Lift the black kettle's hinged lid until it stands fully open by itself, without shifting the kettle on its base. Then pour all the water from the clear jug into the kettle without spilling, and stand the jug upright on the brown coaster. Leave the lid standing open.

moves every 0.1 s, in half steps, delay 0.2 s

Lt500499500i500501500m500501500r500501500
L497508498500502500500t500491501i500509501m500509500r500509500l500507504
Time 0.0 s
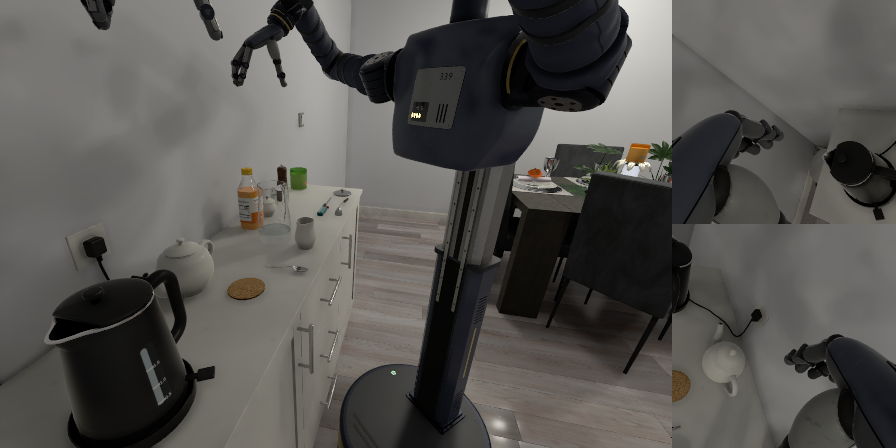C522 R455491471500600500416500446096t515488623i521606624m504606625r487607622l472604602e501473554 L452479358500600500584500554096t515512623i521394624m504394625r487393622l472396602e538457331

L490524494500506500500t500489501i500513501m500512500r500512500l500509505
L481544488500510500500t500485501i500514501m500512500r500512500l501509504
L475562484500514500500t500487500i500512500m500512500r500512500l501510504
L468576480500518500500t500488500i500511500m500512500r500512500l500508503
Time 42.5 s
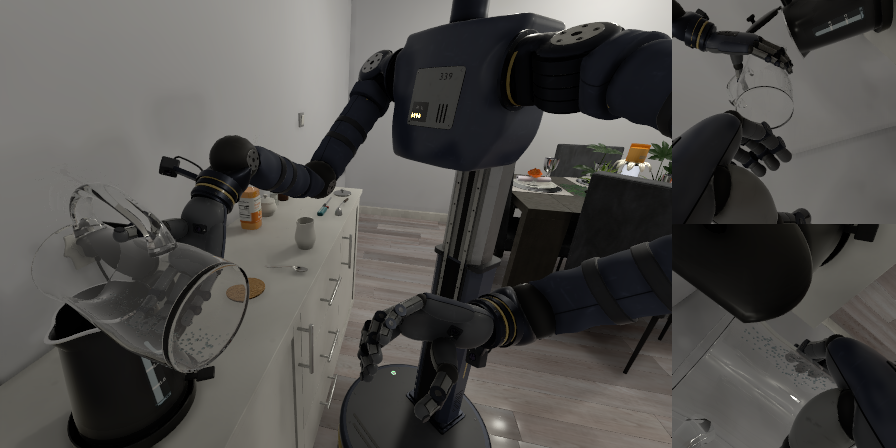C522 R447548327474500403492600503096t513488623i522611622m504608625r488610620l472607600e493547441 L520566310446514417583526451046t515484624i521422625m504423625r488422622l472420609e612506306

R530500490513500532500t504542504e522504488
R531498489513500532500e520502487
R530496490513502532500
R530498493514502530500
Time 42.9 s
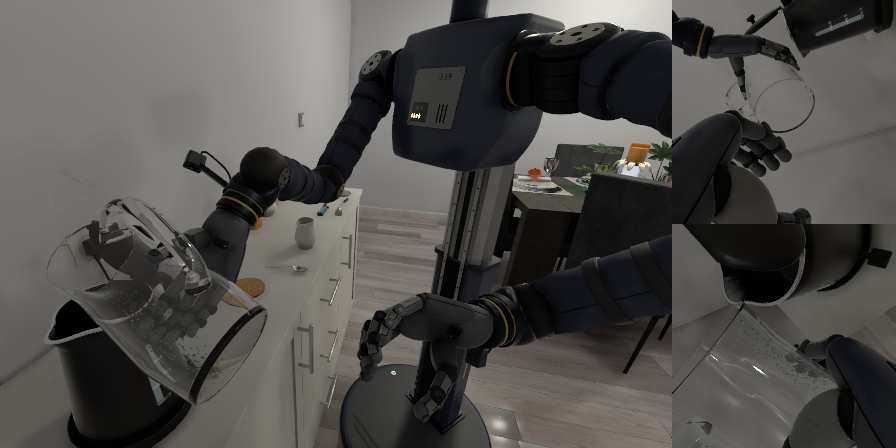C522 R453550325473505404468594514096t511488623i522611622m504608625r488611620l472608600e498549439 L520566310446514417583526451046t515484624i521422625m504423625r488422622l472420609e612506306

R533498500513500532500t506541504
R539498513513498532500
R548500544513496529500e506528539
R556500573509494527500e495536568
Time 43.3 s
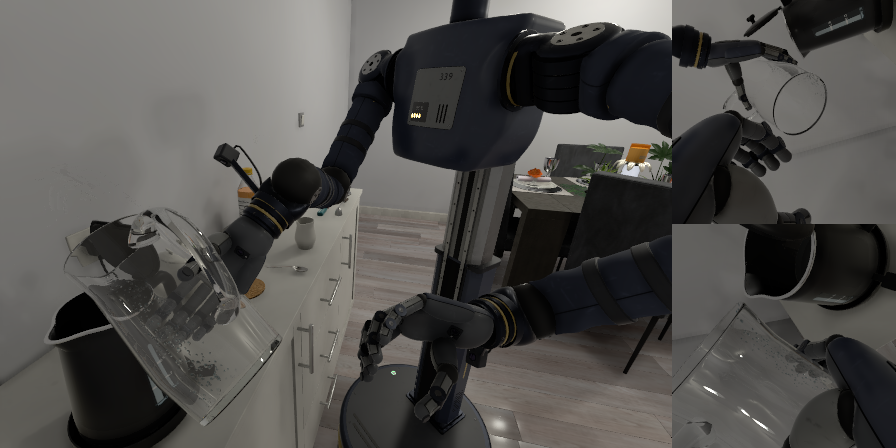C522 R459551323471508405445580524096t512489623i522611622m504608625r487611620l472608600e501549437 L520566310446514417583526451046t515484624i521422625m504423625r488422622l472420609e612506306

R557504590507492526500e495538584
R552506594507492526500e507538587
R539512595507494526500e506534593
R526514599507494526500t507542504i498473507l499498501e494526600
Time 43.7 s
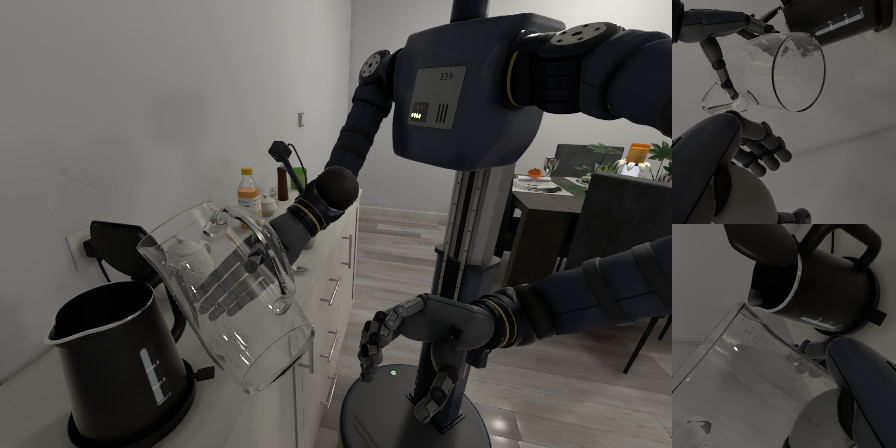C522 R471552336473510404428564527096t512489623i522611622m504608625r487610620l472607600e502556449 L520566310446514417583526451046t515484624i521422625m504423625r488422622l472420609e612505306

R506518600507494523500
R490522602506494520500e512516613
R479522602506496518500e538516616
R472524601504496517500e552512613
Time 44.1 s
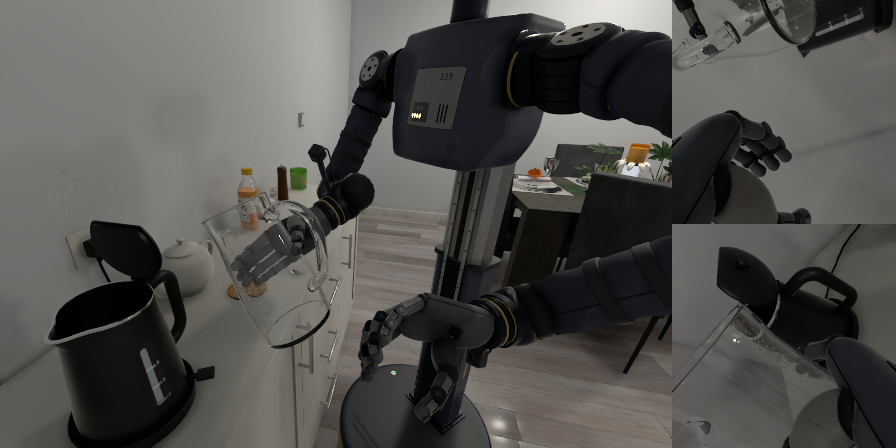C522 R477556357475512404416546527096t513488623i521612622m503607625r487610620l472607600e502562471 L521566310446514417583526451046t515484624i521422625m504423625r488422622l472420609e612506306

R469522599504496517500e557504609
R468524596506496518500e560496601
R465524594504496517500e560490592
R461526593505498515500e561486580
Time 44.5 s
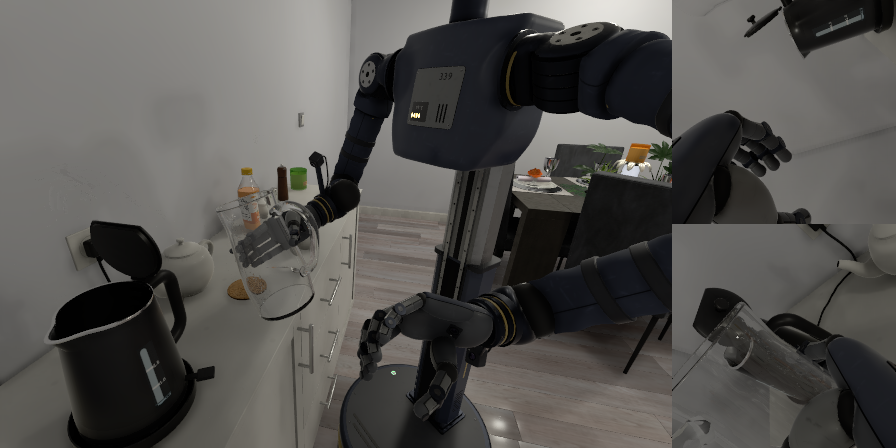C522 R472561379478513403409533525096t513488623i521612622m503607625r487610620l471607600e512564495 L520566310446514417583526451046t515484624i521422625m504423625r488422622l472420609e612506306

R456524593503498514500e562482567
R456524590503498514500e563482554
R452524588503498514500t505543504m501484500r501495501e561486538
R450524587504498512500e555490525
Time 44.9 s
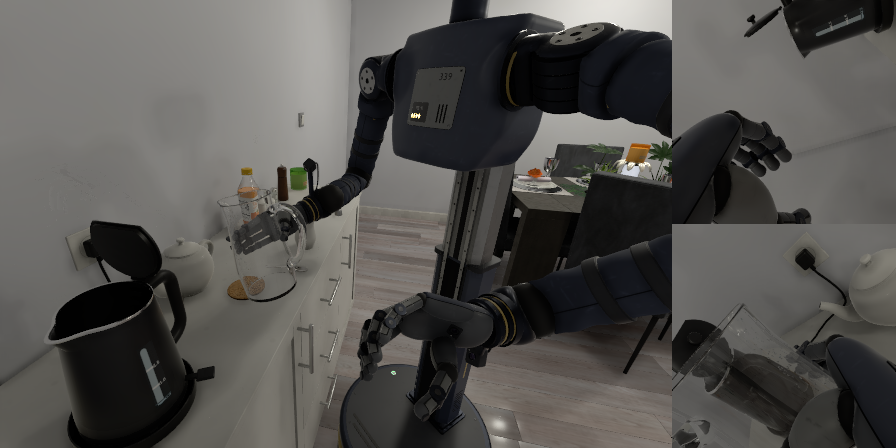C522 R463567399479514403405520524096t514488623i521612622m503607625r487610620l471607600e525561513 L520566310446514417583526451046t515484624i521422625m504423625r488422622l472420609e612506306

R449524586504498512500
R451524582504498512500
R458528571503498511500r501497501
R470534552500498507500
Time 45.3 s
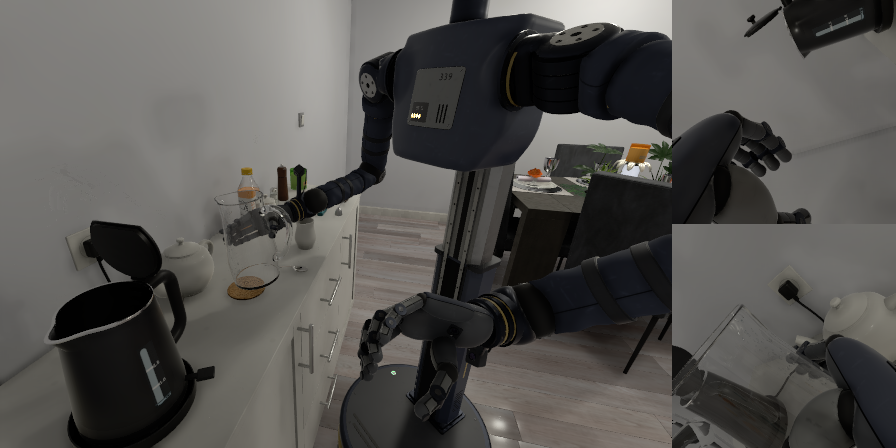C522 R452574418480515403403509522096t513487622i521611622m503606625r487609620l471607600e536558520 L520566310446514417583526451046t515484624i521422625m504423625r488422622l472420609e612506306

R486534527501500503500
R496526507
R501514498
hold
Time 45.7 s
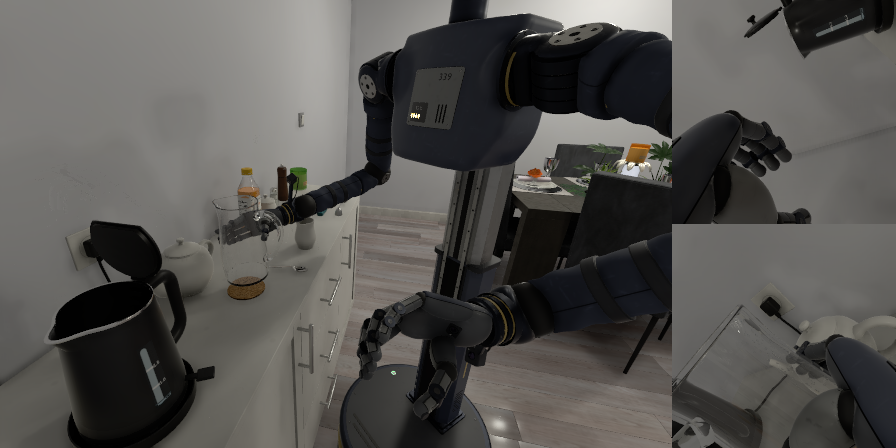C522 R445581430480515403402503520096t512487622i521611622m502607625r487610620l471607600e541559518 L520566310446514417583525451046t515484624i521422625m504423625r488422622l472420609e612506306

hold
hold
hold
hold
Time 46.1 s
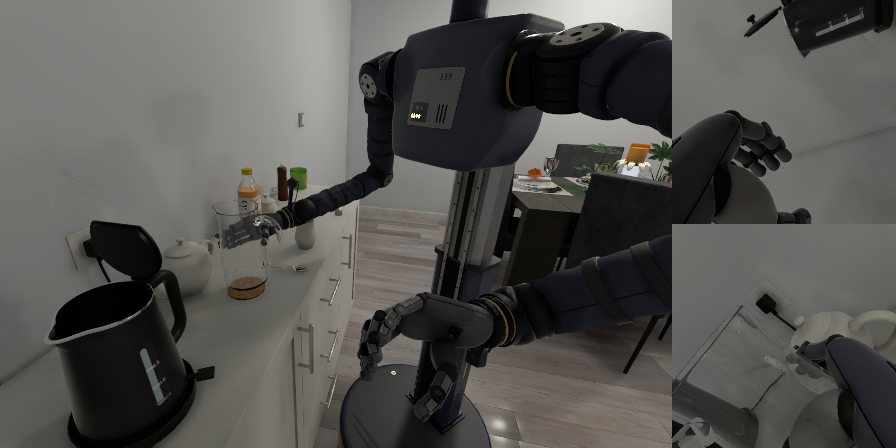C522 R445584430480515403402503521096t513487622i521611622m502607625r487610620l471607600e542560516 L520566310446514417583526451046t515484624i521422625m504423625r488422622l472420609e612506306

R503498499i500474507m503485501r500496501l500499501
R502498497
hold
R502496501
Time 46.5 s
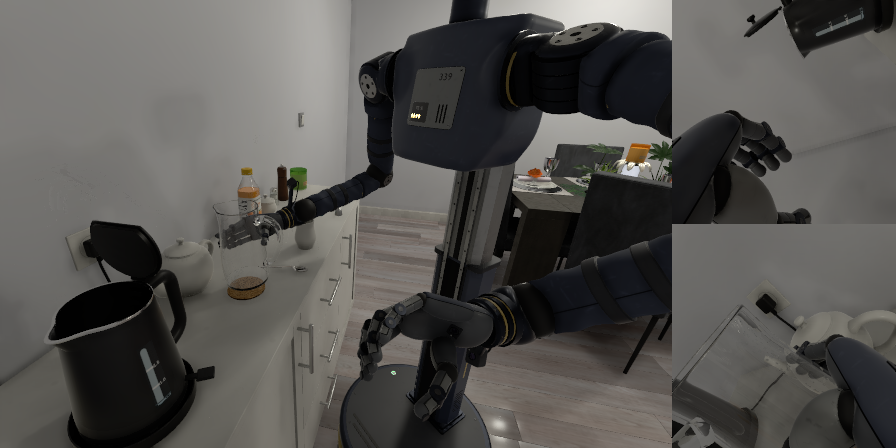C522 R445584429480516403402503521096t513487622i521611622m503607625r487610620l471607600e542560516 L520566310446514417583526451046t515484624i521422625m504423625r488422622l472420609e612506306

R502496501502500501500
R502496501
R502496501500500500500
Rt507544504m501485501r499497501
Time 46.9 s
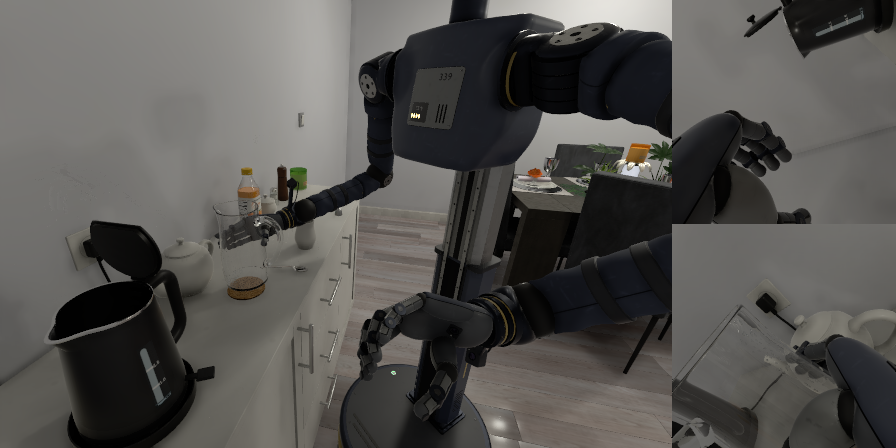C522 R445584429480516403402503521096t513487622i522611622m504606625r487609620l471607600e542560516 L520566310446514417583525451046t515484624i521422625m504423625r488422622l472420609e612506306

hold
hold
hold
hold
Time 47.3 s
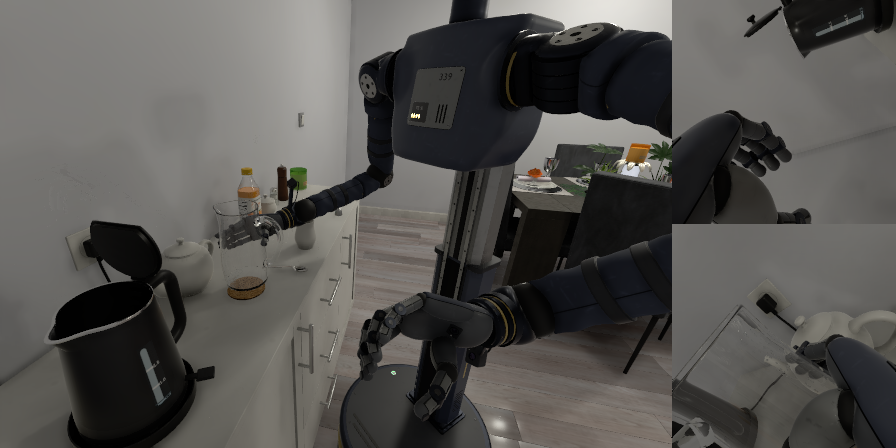C522 R445584429480516403402502521096t513487622i521611622m503606625r487609620l471607600e542560516 L520566310446514417583526451046t515484624i521422625m504423625r488422622l472420609e612506306

hold
hold
hold
hold
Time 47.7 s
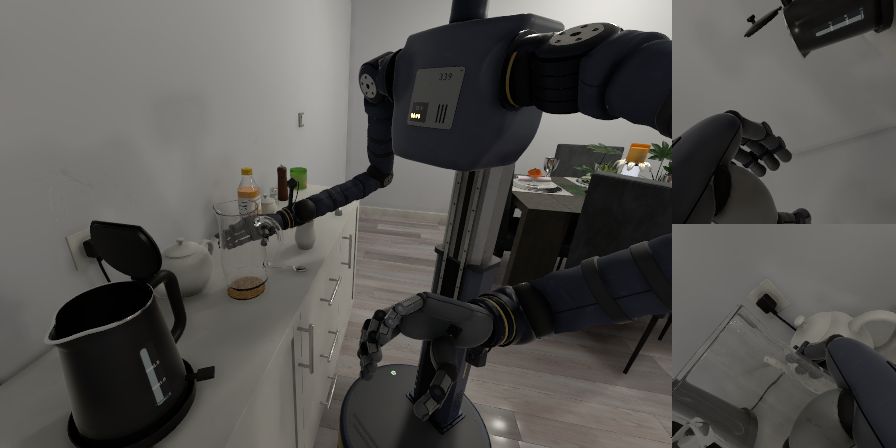C522 R445584429480516403402502521096t513487622i521611622m503606625r487609620l471607600e542560516 L520566310446514417583526451046t515484624i521422625m504423625r488422622l472420609e612506306

hold
hold
hold
hold
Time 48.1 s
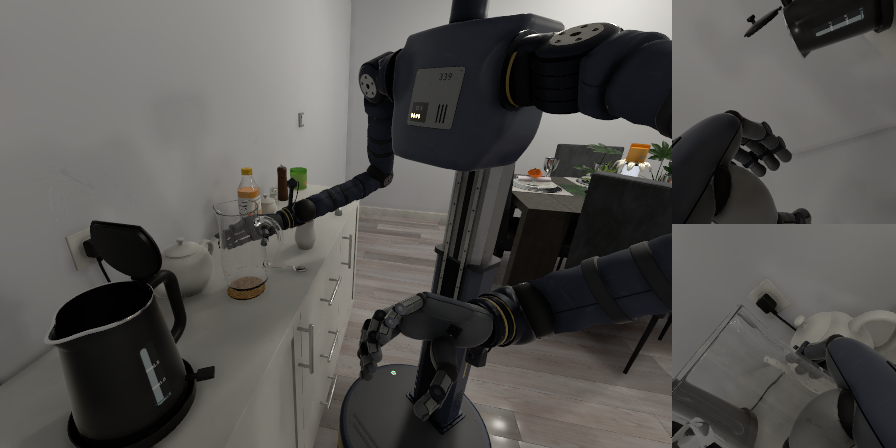C522 R445584429480516403402502521096t513487622i521611622m503606625r487609620l471607600e542560516 L520566310446514417583526451046t515484624i521422625m504423625r488422622l472420609e612506306

hold
hold
hold
hold
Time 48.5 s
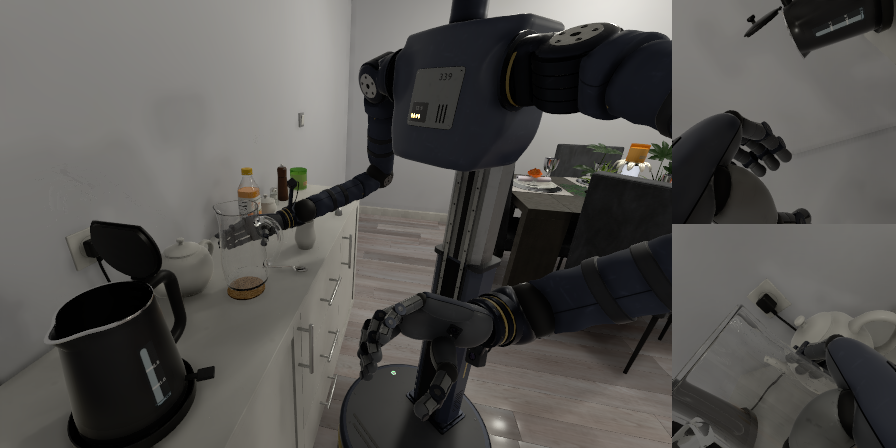C522 R445584429480516403402502521096t513487622i521611622m503606625r487609620l471607600e542560516 L520566310446514417583526451046t515484624i521422625m504423625r488422622l472420609e612506306

hold
Rt507545504i498474507r501496501
hold
hold
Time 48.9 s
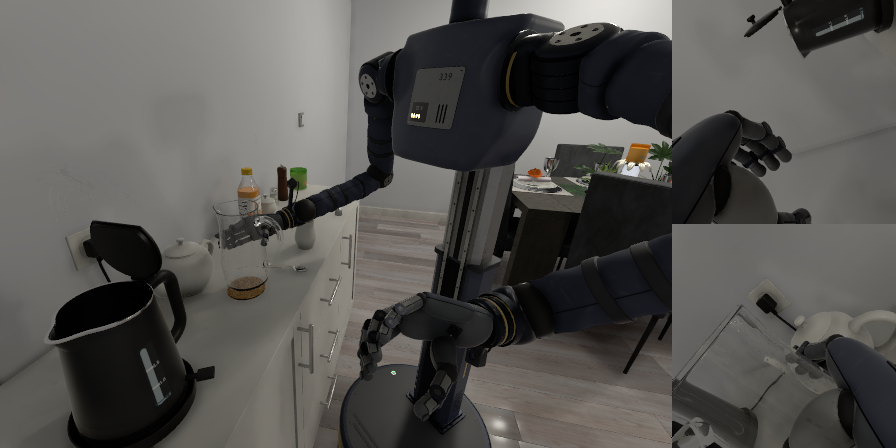C522 R445584429480516403402502521096t513487622i521611622m503606625r487609620l471607600e542560516 L520566310446514417583526451046t515484624i521422625m504423625r488422622l472420609e612506306

hold
hold
hold
hold
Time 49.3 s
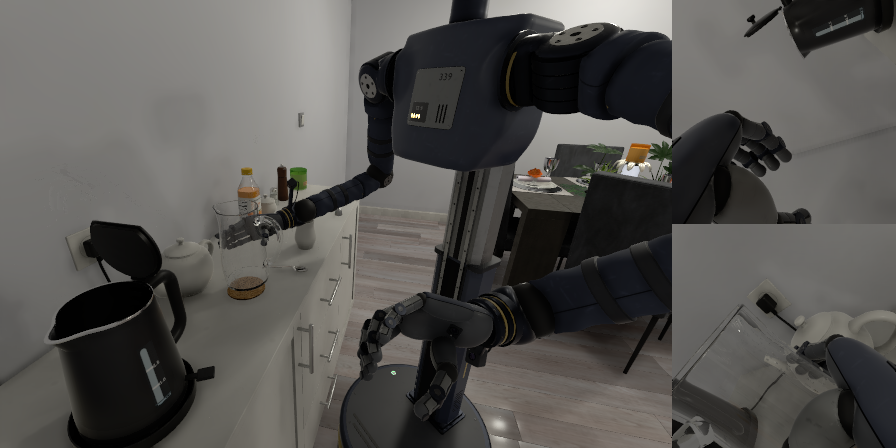C522 R445584429480516403402502521096t514487622i521611622m503606625r487609620l471607601e542560516 L520566310446514417583526451046t515484624i521422625m504423625r488422622l472420609e612506306

hold
hold
R500508500496500502500t505545504r500497501
R500520500492500502500
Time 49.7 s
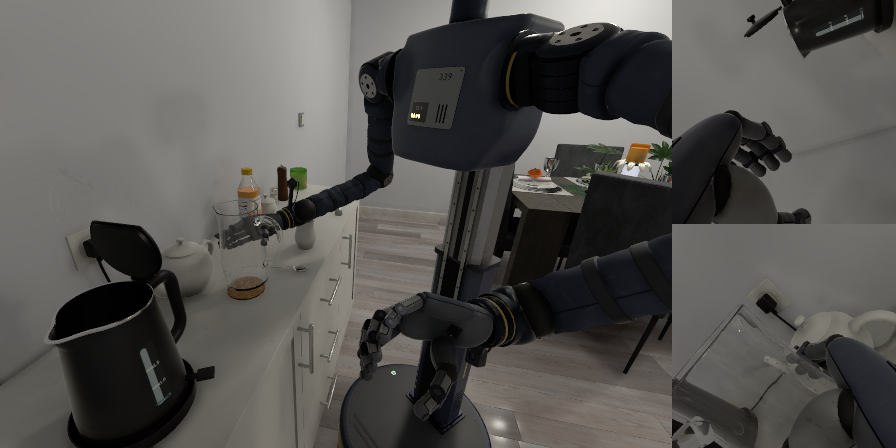C522 R445584429480516403402502521096t514487622i521611622m503606625r487609620l471607601e542560516 L520566310446514417583526451046t515484624i521422625m504423625r488422622l472420609e612506306

R500520500492500502500
R500514500
R502512501
R502510501
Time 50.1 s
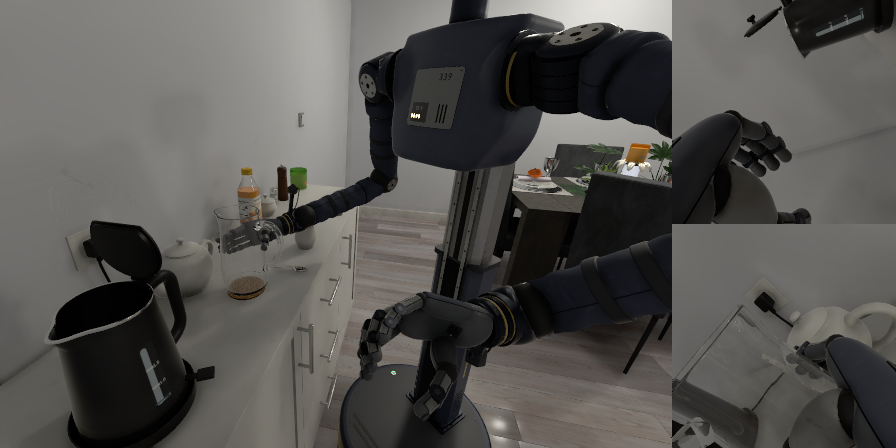C522 R445587429480511403402502521096t513487622i520611622m503606625r487609620l471607601e545563508 L520566310446514417583526451046t515484624i521422625m504423625r488422622l472420609e612506306

R502504501
hold
hold
hold
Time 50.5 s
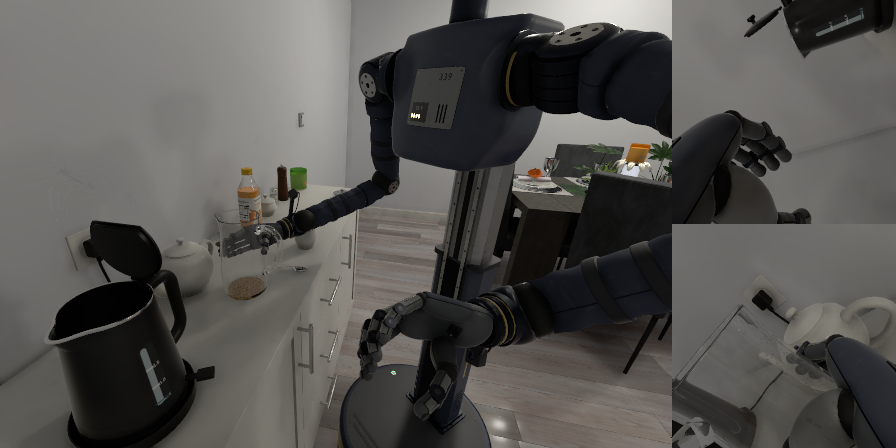C522 R445590429480511403402501521096t513487622i521611622m503606625r487609620l471607601e546564506 L520566310446514417583526451046t515484624i521422625m504423625r488422622l472420609e612506306

R500500500500500500500t504534505i500481506m502489501r500497501l501500500
Rt501511503i500494502m501496500r500499500l501500500
Rt499499500i500501500m500501500r500501500l500501500
Rt499499499i499503499m500503499r500503499l499502499
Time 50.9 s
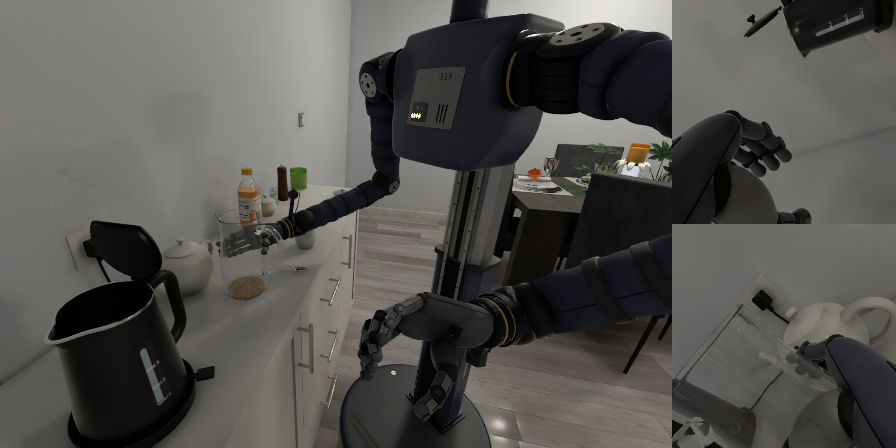C522 R445590429480511403402501521096t514487622i521612622m503606625r487609620l471607600e546564506 L520566310446514417583526451046t515484624i521422625m504423625r488422622l472420609e612506306

Rt500499499i500506497m500504498r500504498l500502499
Rt501498498i500504497m500504497r500505497l500502498
Rt502492495i500510493m500511493r501507495l501508494
Rt503491494i500504496r501507495l500509492
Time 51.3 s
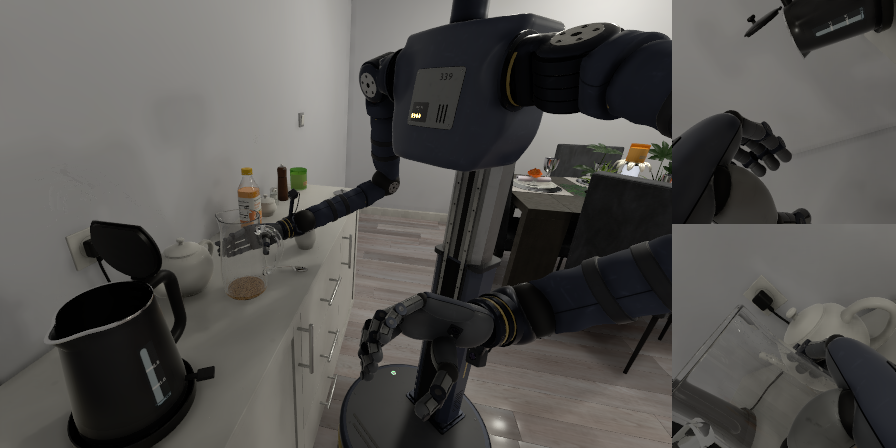C522 R445590429480511403402501521096t512483621i521615620m503609624r487612619l471609599e546564506 L521566310446514417583526451046t515484624i521422625m504423625r488422622l472420609e612506306

Ri500502498l500508493
Rt501497498i500498500r500503498l499504496
R503500502m501501499
R509494513500504500500
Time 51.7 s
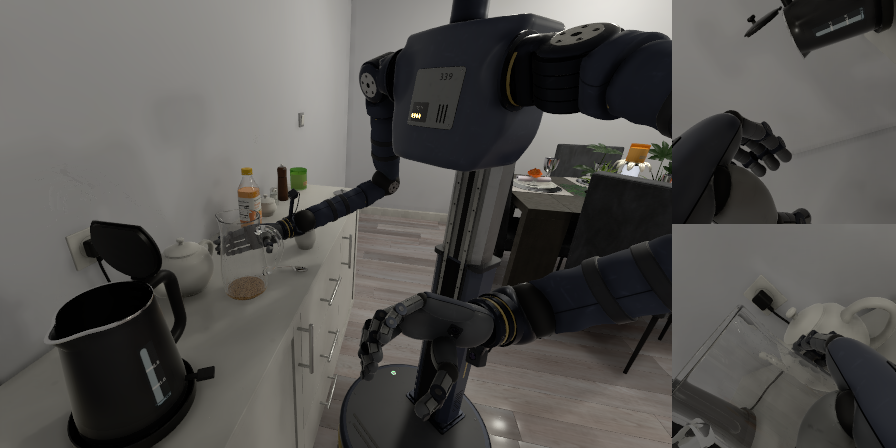C522 R445590429480511403402501521096t516475615i521621615m503619617r488620614l473614595e546564506 L521566310446514417583526451046t515484624i521422625m504423625r488422622l472420609e612506306

R516486524500510500500
R523476535500514500500
R525468544500518500500
R525464546500520500500
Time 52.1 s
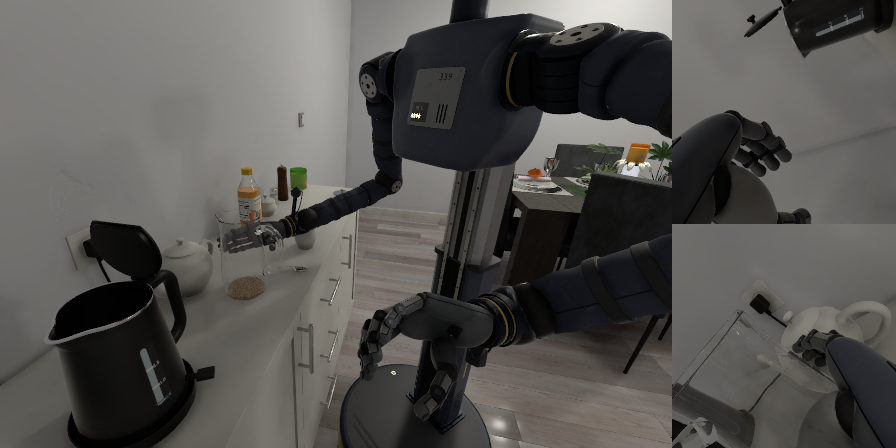C522 R446588432476511403403501524096t515474615i521620615m504620616r488621613l473614595e550563506 L520566310446514417583526451046t515484624i521422625m504423625r488422622l472420609e612506306

R524462548500520500500
R521462549497518501500
R520460548497516501500
R518454542500510500500
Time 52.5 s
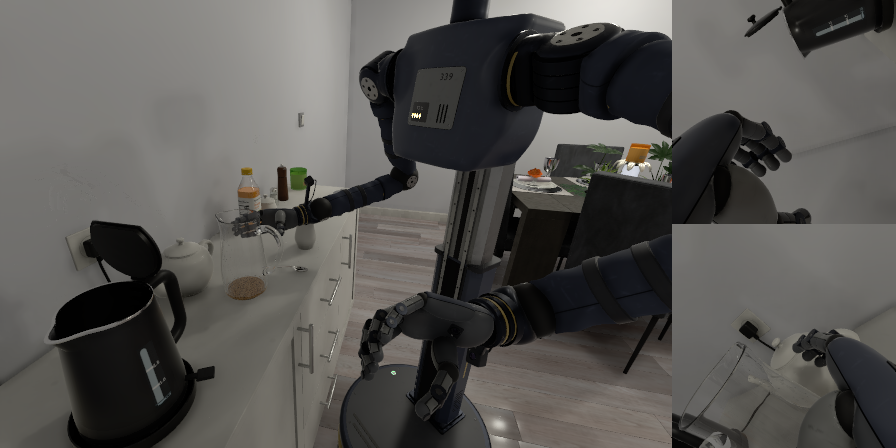C522 R451581442463512408407501538096t515474615i521620615m504620616r488621613l473614595e563559507 L521566310446514417583526451046t515484624i521422625m504423625r488422622l472420609e612506306

R518452535500504500500
R512462526
R507474519
R502486508
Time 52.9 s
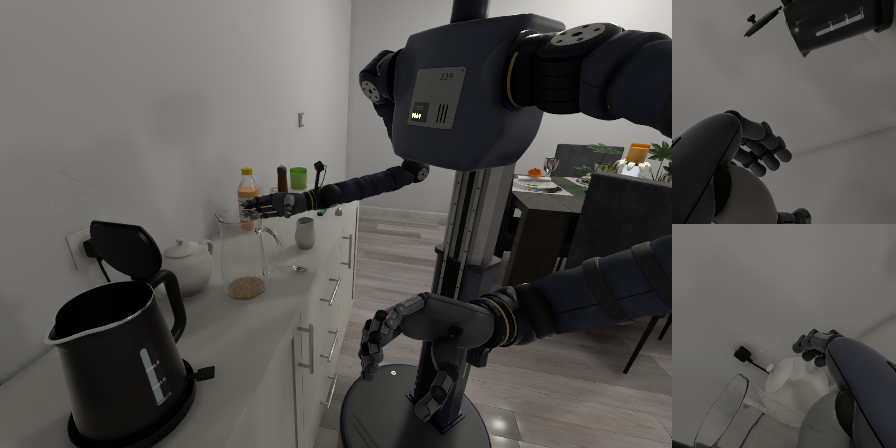C522 R455571451456512411411501545096t515474615i521620615m504620616r488621613l473614595e571553512 L521566310446514417583526451046t515484624i521422625m504423625r488422622l472420609e612506306

hold
hold
hold
hold
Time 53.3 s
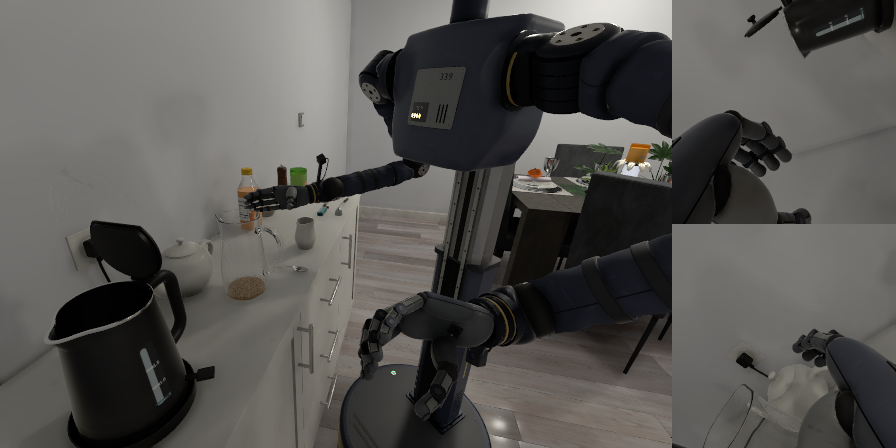C522 R456568454456511411411502545096t515474615i521620615m504620616r488621613l473614595e572551515 L521566310446514417583526451046t515484624i521422625m504423625r488422622l472420609e612506306

hold
hold
hold
hold
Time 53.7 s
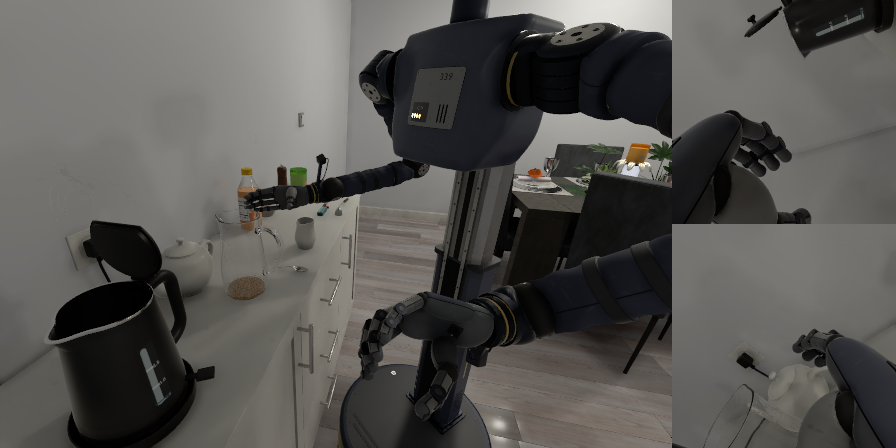C522 R456568454456511411411502545096t515474615i521620615m504620616r488621613l473614595e572551515 L521566310446514417583526451046t515484624i521422625m504423625r488422622l472420609e612506306

hold
R499500502
hold
hold
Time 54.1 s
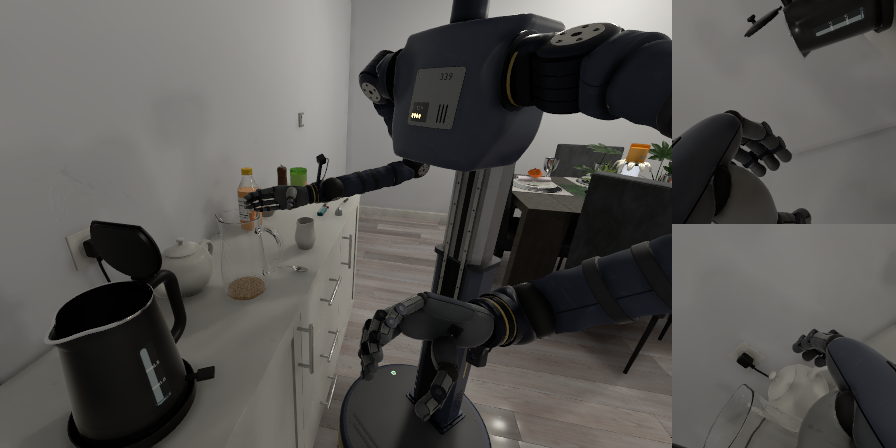C522 R456568454456511411411502545096t515474615i521620615m504620616r488621613l473614595e572551515 L521566310446514417583526451046t515484624i521422625m504423625r488422622l472420609e612506306

hold
hold
hold
hold
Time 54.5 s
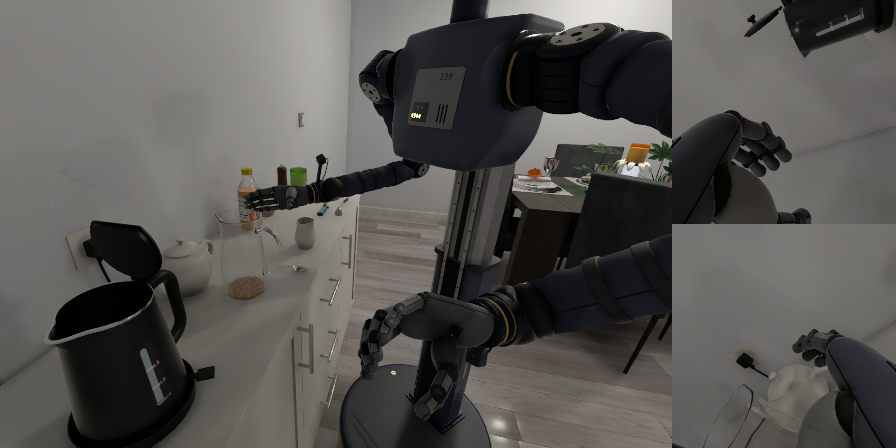C522 R456568454456511411411502545096t515474615i521620615m504620616r488621613l473614595e572551515 L521566310446514417583526451046t515484624i521422625m504423625r488422622l472420609e612506306

hold
hold
hold
hold
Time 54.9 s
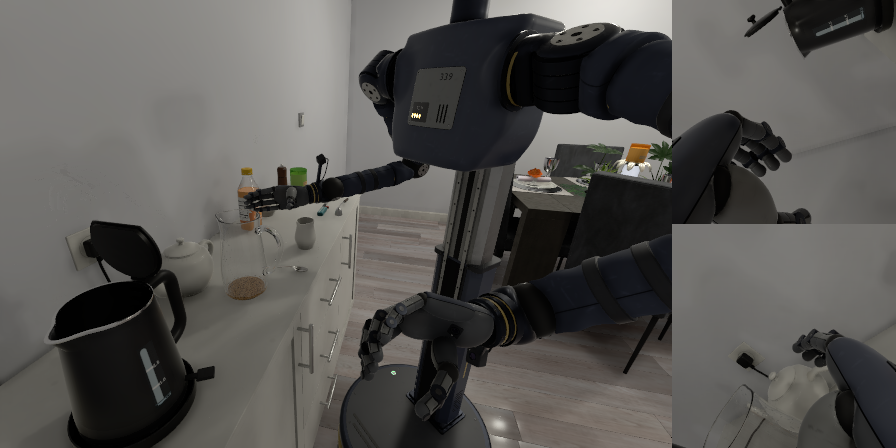C522 R456568454456511411411502545096t515474615i521620615m504620616r488621613l473614595e572551515 L521566310446514417583526451046t515484624i521422625m504423625r488422622l472420609e612506306

hold
hold
hold
hold
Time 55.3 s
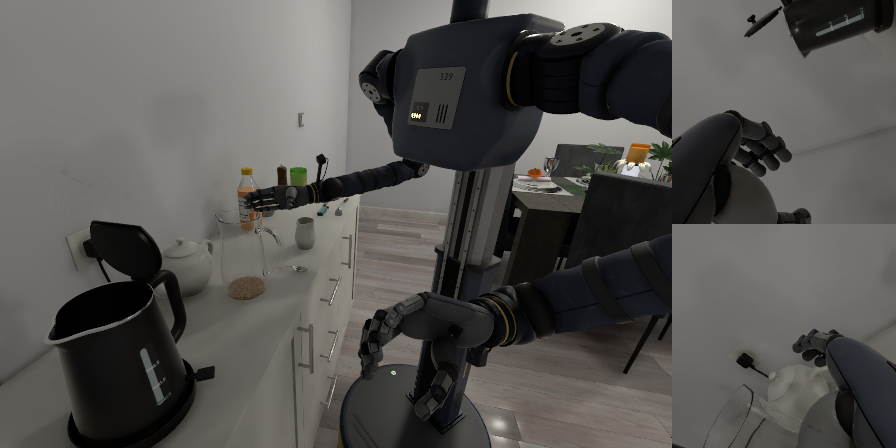C522 R456568454456511411411502545096t515474615i521620615m504620616r488621613l473614595e572551515 L521566310446514417583526451046t515484624i521422625m504423625r488422622l472420609e612506306

done
